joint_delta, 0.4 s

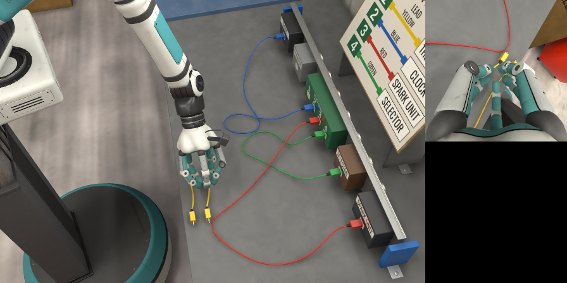R joints 30 47 115 97 -36 76, 409 -371 66, -14 -59 -79, -89 43 -16, 25, tips 0 -20 147, 19 -6 147, 12 17 147, -12 17 147, -19 -6 147. Torso joints 822. Base. Camera 231 -938 1016, 21 56 -80, 90 -43 -7

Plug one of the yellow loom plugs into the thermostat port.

R530502491542538481501t500500499i500500500m500500500r500500500l500500500 B500500500
